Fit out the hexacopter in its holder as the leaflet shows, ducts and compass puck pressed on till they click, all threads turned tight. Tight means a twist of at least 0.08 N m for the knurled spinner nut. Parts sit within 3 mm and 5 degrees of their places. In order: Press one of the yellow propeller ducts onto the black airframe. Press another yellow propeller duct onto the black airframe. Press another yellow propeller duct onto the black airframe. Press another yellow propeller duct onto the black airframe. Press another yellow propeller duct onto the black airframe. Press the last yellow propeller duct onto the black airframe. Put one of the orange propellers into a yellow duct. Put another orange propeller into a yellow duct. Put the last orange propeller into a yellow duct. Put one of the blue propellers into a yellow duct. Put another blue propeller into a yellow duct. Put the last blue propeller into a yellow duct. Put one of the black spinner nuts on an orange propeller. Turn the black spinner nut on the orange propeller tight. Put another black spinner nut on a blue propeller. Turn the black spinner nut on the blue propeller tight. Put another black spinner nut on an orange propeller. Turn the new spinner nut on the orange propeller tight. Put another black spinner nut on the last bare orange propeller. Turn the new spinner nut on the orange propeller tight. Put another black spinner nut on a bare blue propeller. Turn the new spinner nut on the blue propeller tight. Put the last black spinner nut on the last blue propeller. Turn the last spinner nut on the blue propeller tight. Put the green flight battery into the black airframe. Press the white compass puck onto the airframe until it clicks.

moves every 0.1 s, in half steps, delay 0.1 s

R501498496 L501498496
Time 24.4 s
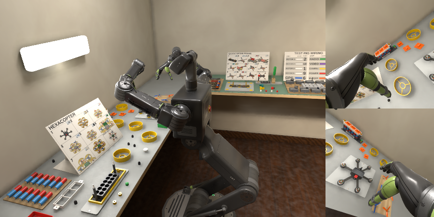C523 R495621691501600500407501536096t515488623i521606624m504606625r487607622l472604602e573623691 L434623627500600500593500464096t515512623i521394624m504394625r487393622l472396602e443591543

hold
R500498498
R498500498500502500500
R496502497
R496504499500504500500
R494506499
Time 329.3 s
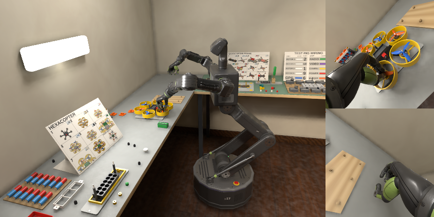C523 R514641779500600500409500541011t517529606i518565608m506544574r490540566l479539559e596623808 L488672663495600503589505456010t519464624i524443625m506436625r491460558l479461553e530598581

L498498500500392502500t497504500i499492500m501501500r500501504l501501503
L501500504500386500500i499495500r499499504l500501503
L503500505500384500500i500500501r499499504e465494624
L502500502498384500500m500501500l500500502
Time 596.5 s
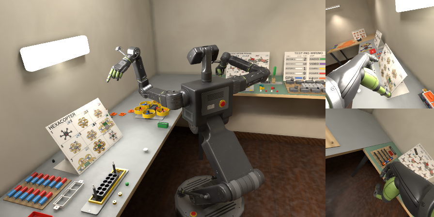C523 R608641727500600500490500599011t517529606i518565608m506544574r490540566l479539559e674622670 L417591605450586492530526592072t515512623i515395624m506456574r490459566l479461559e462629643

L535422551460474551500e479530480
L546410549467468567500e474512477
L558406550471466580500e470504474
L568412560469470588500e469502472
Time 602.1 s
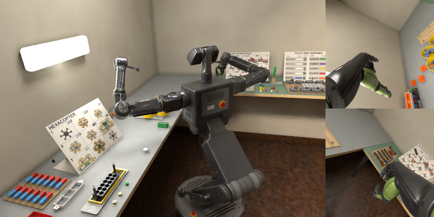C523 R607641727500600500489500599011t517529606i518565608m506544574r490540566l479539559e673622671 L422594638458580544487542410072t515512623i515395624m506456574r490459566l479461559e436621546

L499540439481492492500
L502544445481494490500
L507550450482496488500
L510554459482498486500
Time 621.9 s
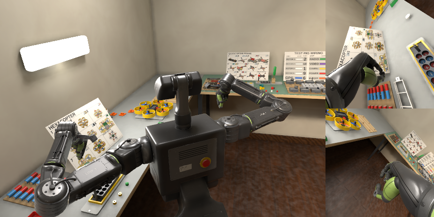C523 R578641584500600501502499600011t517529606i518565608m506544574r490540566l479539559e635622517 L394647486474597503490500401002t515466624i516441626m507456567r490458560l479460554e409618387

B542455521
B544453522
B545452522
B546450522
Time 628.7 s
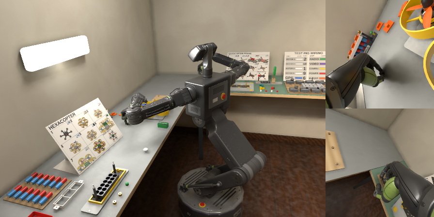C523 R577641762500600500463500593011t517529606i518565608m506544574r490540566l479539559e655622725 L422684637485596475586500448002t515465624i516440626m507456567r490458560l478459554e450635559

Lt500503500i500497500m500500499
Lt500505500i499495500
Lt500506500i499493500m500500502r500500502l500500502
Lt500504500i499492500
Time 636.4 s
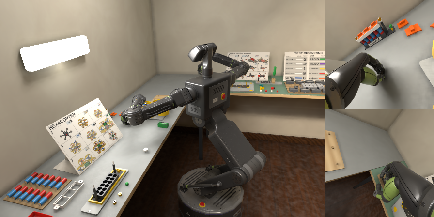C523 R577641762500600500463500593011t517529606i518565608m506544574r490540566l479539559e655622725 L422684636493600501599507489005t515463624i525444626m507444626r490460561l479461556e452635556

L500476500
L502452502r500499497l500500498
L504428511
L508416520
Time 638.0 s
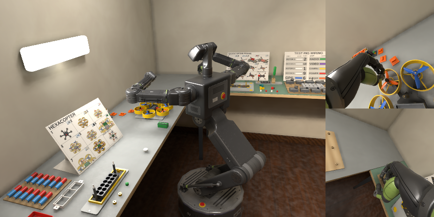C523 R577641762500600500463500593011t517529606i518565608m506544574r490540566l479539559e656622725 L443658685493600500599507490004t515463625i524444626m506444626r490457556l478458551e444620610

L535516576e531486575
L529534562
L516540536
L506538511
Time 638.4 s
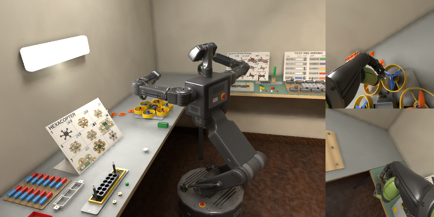C523 R577641762500600500463500593011t517529606i518565608m506544574r490540566l479539559e655622725 L451664704493600500599507490004t515463625i524444626m506444626r490457556l478458551e452617629

L500522498
hold
hold
hold
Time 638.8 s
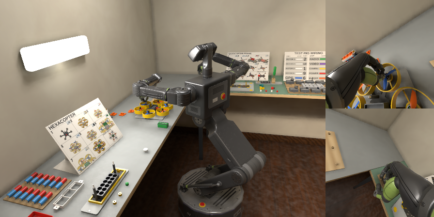C523 R577641762500600500463500593011t517529606i518565608m506544574r490540566l479539559e655622725 L451668704493600501599507490004t515463625i524444626m506444626r490457556l478458551e452619629

L503502496
L505506495t502489496i498508497
L503506494
L501504496
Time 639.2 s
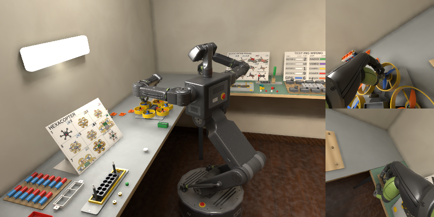C523 R577641762500600500463500593011t517529606i518565608m506544574r490540566l479539559e655622725 L452669704493600501599507490004t515463624i524444626m506444626r490457556l478458551e452620629

L500504498
L500504498
L498504498
L498504498
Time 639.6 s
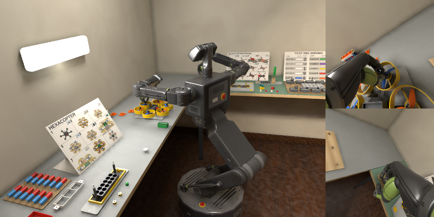C523 R577641762500600500463500593011t517529606i518565608m506544574r490540566l479539559e655622725 L452670704493600501599507490004t515463624i524444626m506444626r490457556l478458551e452620629

L501502496
L501500496
hold
Lt502490497
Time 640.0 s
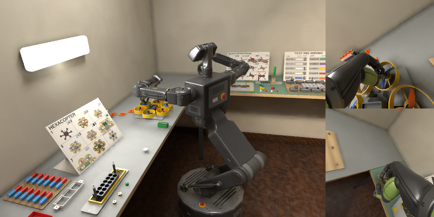C523 R577641762500600500463500593011t517529606i518565608m506544574r490540566l479539559e655622725 L452671704493600501599507490004t515463624i524444626m506445625r490457556l478458551e452621629

L499500496500508500500
L499500496500548498500
L497500495501592496500e462496411
L497500493500612498500
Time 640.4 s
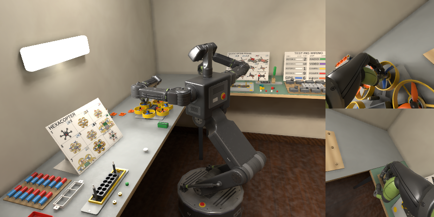C523 R577641762500600500463500593011t517529606i518565608m506544574r490540566l479539559e655622725 L452671704495600503590506456004t516464624i524444626m506445625r490457556l478458551e447620620

L497500493500614500500e472504401
L497500495500602500500e483494419
L497500495502588498500
L497500495502580498500
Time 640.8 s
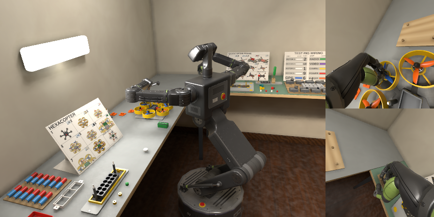C523 R577641762500600500463500593011t517529606i518565608m506544574r490540566l479539559e655623725 L452671704498600505534506406004t516463624i524444626m506445625r490457556l478458551e443620603

L496500497502576500500
L496498497502574500500
L496498497502570498500
L496498499502548498500
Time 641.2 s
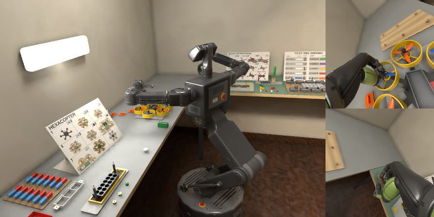C523 R577641762500600500463500593011t517529606i518565608m506544574r490540566l479539559e655623725 L451671704501600506486506401004t516463624i524444626m506445625r490457556l478458551e443623601

L498498498502518500500
L498498498t499489497i498509497
Lt499491498i498508498m501502499
Lt499494498i499506498
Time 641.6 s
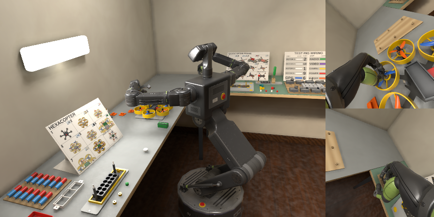C523 R577641762500600500463500593011t517529606i518565608m506544574r490540566l479539559e655623725 L451671704502600506472507404004t516463624i524444626m506445625r490457556l478458551e443625603

Lt500497499i500502499m500501500
Lt501500500i500499500m499500500
Lt501502500i499497500m499498500
Lt500504500i500495500m499496500
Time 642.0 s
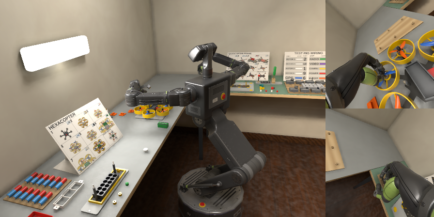C523 R577641762500600500463500593011t517529606i518565608m506544574r490540566l479539559e655623725 L451671704502600507472507404007t516465625i524442626m506444626r490457556l478458551e443625603

Lt500504500i500496500m500496500
Lt500502500
Lt499501500i500498500m501497500r500502504l501502504
Li500500499r500501503l500501503
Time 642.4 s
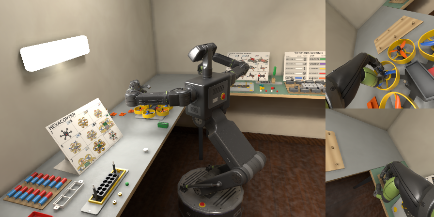C523 R577641762500600500463500593011t517529606i518565608m506544574r490540566l479539559e655623725 L451671704502600507472507404015t516468625i524438626m506440626r490457556l478458551e443625603

Lr500502506l501502505
Lr500501504l500500503
L511498498r500500504l500500503
L522498500r500500502l500500502
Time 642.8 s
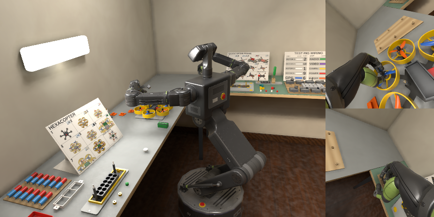C523 R577641762500600500463500593011t517529606i518565608m506544574r490540566l479539559e655623725 L451671704502600507472507404016t516468625i524438625m506438626r490459562l478460556e443625603

L517498507r500500502
L504498513r500500502l501500501
L494498511r500500502l501500501
L485498505r500501501
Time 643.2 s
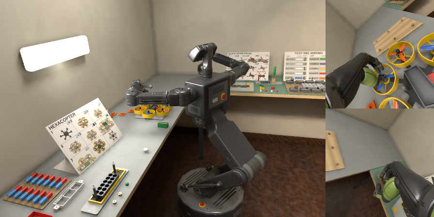C523 R577641762500600500463500593011t517529606i518565608m506544574r490540566l479539559e655623725 L454671706502600506472507404018t517471625i524438625m506438626r490459565l479460558e443625604

L481498505t497497499l500501501
L479498506t495496498
L475498501t494494498
L475500491t496492498
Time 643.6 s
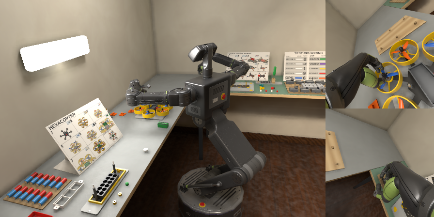C523 R577641762500600500463500593011t517529606i518565608m506544574r490540566l479539559e655623725 L449671707502600507472507404017t514469624i524438625m506438626r490460566l478461559e443626606

L480500478t500498500
L485500469t501501501
L499500475t502502501
L512500488
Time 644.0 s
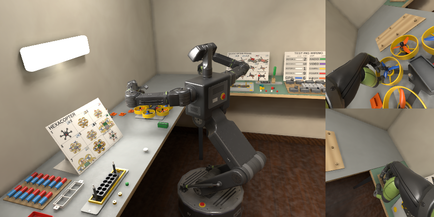C523 R577641762500600500463500593011t517529606i518565608m506544574r490540566l479539559e655623725 L446671702502600507472507404017t514468624i524436626m506438626r490460566l478461559e443627602

L522500492i499503500
L527500489
L527498487i500506499
L523498488i500509498
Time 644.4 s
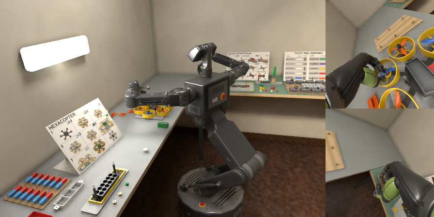C523 R577641762500600500463500593011t517529606i518565608m506544574r490540566l479539559e655623725 L450671702502600507472507404019t515469625i524432627m506438626r490460566l478461559e443627601

L520498490i499509498
L525500486i499507498
L521500498i500500499m501507497
L510498514i500497501m500509497
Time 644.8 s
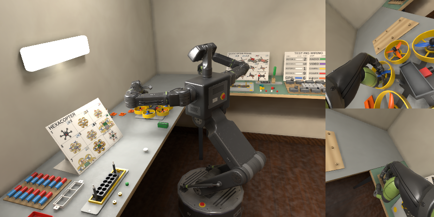C523 R577641762500600500463500593011t517529606i518565608m506544574r490540566l479539559e656623725 L454671700502600507472507404017t515469625i523442625m506432627r490460566l478461559e443626599

L499496526i500496501m500508497
L491496529m500503499
L486498520m500499501
L482498507m500497501
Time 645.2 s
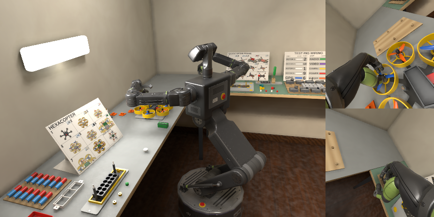C523 R577641762500600500463500593011t517529606i518565608m506544574r490540566l479539559e655623725 L454671706502600506472507404016t517471625i523438625m507441624r490460566l478461559e443626604

L481498503t497496499e500494508
L480498507t495495499
L477498502t495494498
L476498489t496493498
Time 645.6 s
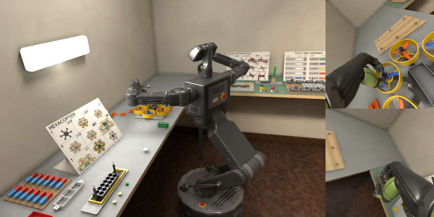C523 R577641762500600500463500593011t517529606i518565608m506544574r490540566l479539559e655622725 L450671707502600506472507404019t515471625i523438625m507438625r490460566l478461559e444626606

L478500476t500498499
L485500471t501501500
L498498477
L514498488t501501501
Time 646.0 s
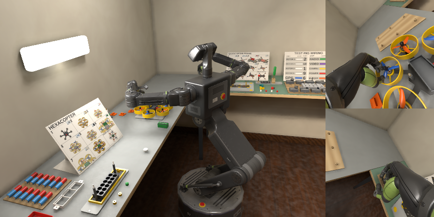C523 R577641762500600500463500593011t517529606i518565608m506544574r490540566l479539559e656622725 L446671703502600507472507404015t514468624i523437626m507438625r490460566l478461559e443627603

L522498492
L527498489
L531498487i501504499
L529498489i501508498
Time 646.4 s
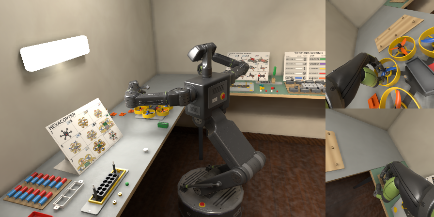C523 R577641762500600500463500593011t517529606i518565608m506544574r490540566l479539559e656622725 L450671702502600507472507404019t515468625i523431627m507438625r490460566l478461559e443627600

L523498488i500508498
L523500486i500506499m500504499
L516500499i499500500m500507498
L509498516i500498501m500509498
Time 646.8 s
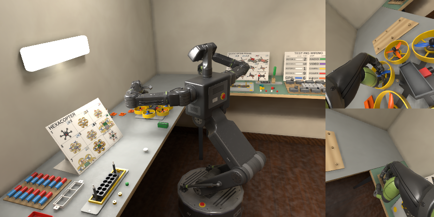C523 R577641762500600500463500593011t517529606i518565608m506544574r490540566l479539559e656622725 L454671700502600507472507404017t515468625i524441625m506432627r490460566l478461559e443626599

L499496526m500508498
L491496529m500502499e503490529
L486498518m500498500e504494523
L482496507
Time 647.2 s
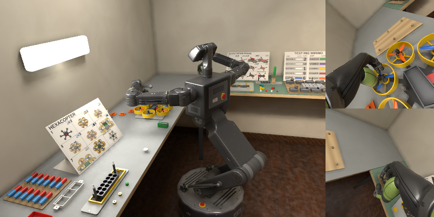C523 R577641762500600500463500593011t517529606i518565608m506544574r490540566l479539559e655622725 L454671706502600506472507404017t517471625i524438626m506440625r490460566l478461559e443626604

L479498504t497497499
L479498506t495495498
L478498500
L478498490t497493498
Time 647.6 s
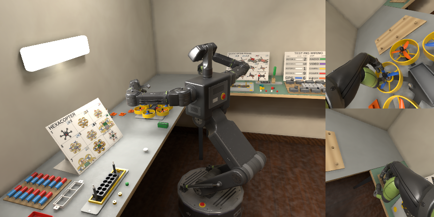C523 R577641762500600500463500593011t517529606i518565608m506544574r490540566l479539559e655622725 L450671707502600507472507404017t514470624i524438626m506438625r490460566l478461559e444626606

L480500476t500498500
L485500469t501501501
L498498477t502502501
L514498488
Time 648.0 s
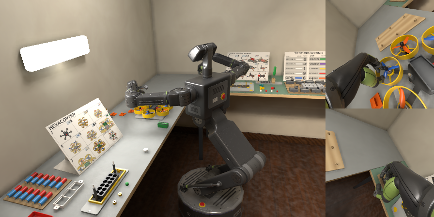C523 R577641762500600500463500593011t517529606i518565608m506544574r490540566l479539559e656622725 L446671703502600507472507404015t514468624i524437626m506438625r490460566l478461559e443627603

L522498492i500501499
L529498489
L533498488i501503499
L529498487i500508498
